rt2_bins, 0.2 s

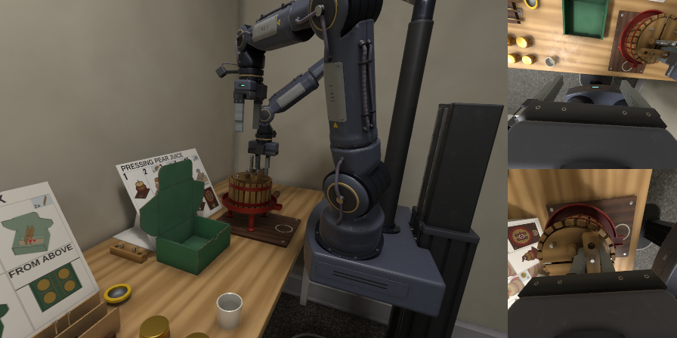R 408 -168 218, 0 -1 -100, -100 -1 0, 25. L 365 95 417, 0 0 -100, 0 -100 0, 110. Base. Camera 70 792 482, 35 -90 -24, -93 -38 6

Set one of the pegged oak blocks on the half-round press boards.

0 128 128 128 128 128 128 162 128 128 128 128 128 128 0 128 128 128
